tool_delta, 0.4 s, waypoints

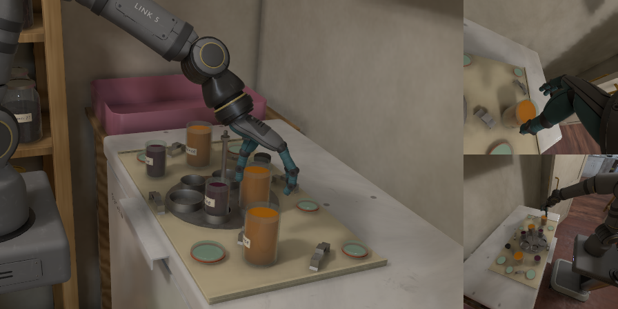R 73 413 878, 0 100 0, 93 0 -38, 73, tips 13 -3 104, 18 82 106, 3 82 105. Base. Camera 562, 2 39 92, 100 -5 0

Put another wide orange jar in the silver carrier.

R488507517500499501501t500500500i500500500m500500500 B500499500
